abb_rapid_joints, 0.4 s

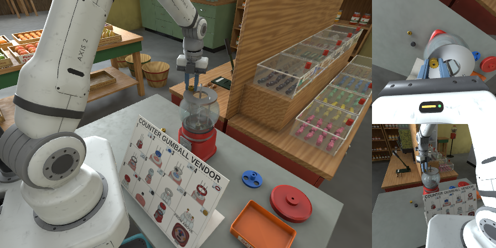R joints -32 31 98 0 51 -21, 523 292 328, -1 0 -100, 79 -61 -1, 24. Torso joints 599. Base. Camera 191 -361 722, 34 70 -63, 91 -42 2
MoveAbsJ [-32.1,30.5,98.4,0.5,51.2,-20.8], vmax, fine, tool0;
g_MoveTo 23.7;
Set_torso [599.1];
Set_base [0.0,0.0,0.0];

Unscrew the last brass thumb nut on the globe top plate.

MoveAbsJ [-32.2,30.4,98.5,0.3,51.4,-76.1], vmax, fine, tool0;
g_MoveTo 0.0;
Set_base [0.1,0.0,0.0];
